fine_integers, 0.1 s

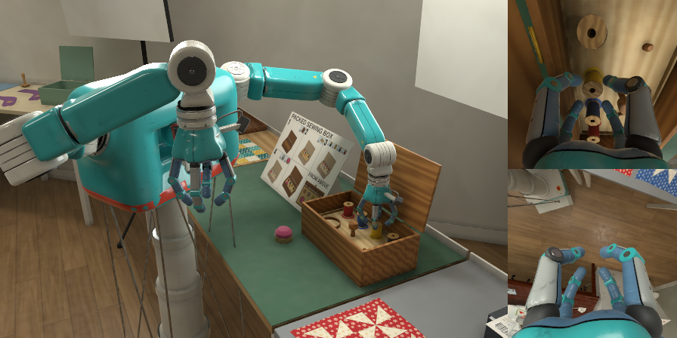R 469 -331 475, 0 0 -100, 52 -85 1, 34, tips 0 -24 123, 23 0 123, 0 24 123, -23 0 123. L 493 358 109, 2 4 -100, 27 -96 -3, 45, tips 0 29 123, 29 0 123, 0 -29 123, -30 0 123. Base. Camera 956 -825 825, -56 72 -40, 80 60 -3
46936,-33141,47458,30188,8522,57,3393,0,-2374,12315,2350,0,12278,0,2359,12293,-2289,0,12292,49265,35789,10913,-30762,-4230,-320,4527,0,2934,12327,2945,0,12334,0,-2933,12294,-2983,0,12319,0,0,0

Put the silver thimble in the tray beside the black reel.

46914,-33140,47463,30187,8522,61,3452,0,-2400,12323,2389,0,12290,0,2399,12306,-2327,0,12304,47910,35829,12487,-30834,-4240,-228,4563,0,3006,12325,2956,0,12328,0,-2948,12289,-2994,0,12314,20,0,-4
